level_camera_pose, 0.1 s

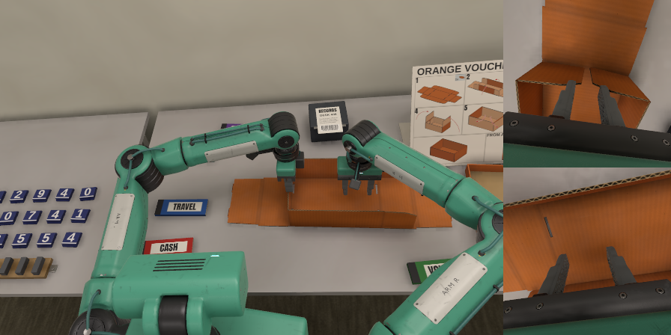R 159 999 727, 0 100 0, -99 0 11, 53. L -26 977 757, 0 100 0, 11 0 99, 32. Base. Camera 1070, -10 76 64, 99 14 0
R540750432500600500401500511053 L494744439500600500511500599032 B500500500

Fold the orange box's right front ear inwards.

R546737425500600500401500511038 L494747440500600499511501599034
